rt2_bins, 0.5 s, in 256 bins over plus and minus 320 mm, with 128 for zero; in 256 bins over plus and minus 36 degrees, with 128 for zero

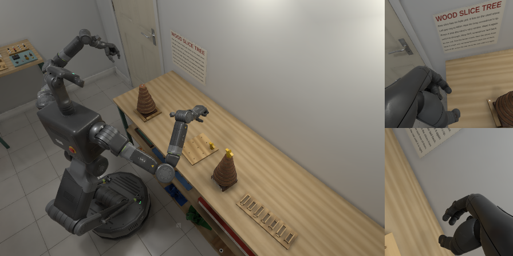R 490 -503 215, 36 -30 -89, 93 16 32, 26, tips 14 26 125, 24 67 126, 6 67 125, -10 40 66, -21 39 59. L 551 199 362, -4 -40 -92, -100 9 0, 20, tips 15 -22 124, 15 -71 126, 7 -43 74, -10 -40 66, -22 -39 60. Base. Camera -395 -952 1253, 57 33 -75, 50 -86 0

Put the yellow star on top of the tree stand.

0 120 105 116 173 135 71 186 128 128 128 128 128 128 128 128 128 128 128 128 128 128 128 128 128 128 128 128 128 202 128 128 128 128 128 128 128 128 128 128 128 128 128 128 128 128 128 128
